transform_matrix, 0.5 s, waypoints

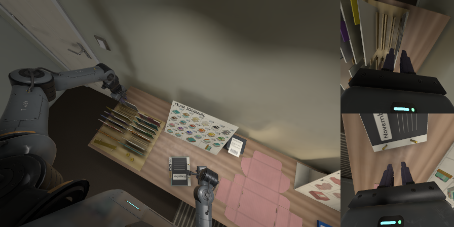R 244 -156 100, -2 3 -100, 88 47 0, 24. L 430 528 169, -1 -2 -100, 100 6 -1, 20. Base. Head 29 68. Camera 210 27 983, 33 18 -93, 48 -88 0
right matrix: -0.474 0.880 -0.016 0.244 0.880 0.474 0.034 -0.156 0.038 0.003 -0.999 0.100; gripper: 0.024
left matrix: -0.059 0.998 -0.005 0.430 0.998 0.059 -0.020 0.528 -0.020 -0.007 -1.000 0.169; gripper: 0.020
base: 0.000 0.000 0.000
head: 0.499 1.190

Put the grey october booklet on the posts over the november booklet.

right matrix: -0.474 0.880 -0.016 0.244 0.880 0.474 0.035 -0.156 0.038 0.003 -0.999 0.100
left matrix: -0.038 0.999 0.002 0.431 0.999 0.038 -0.003 0.529 -0.003 0.002 -1.000 0.092
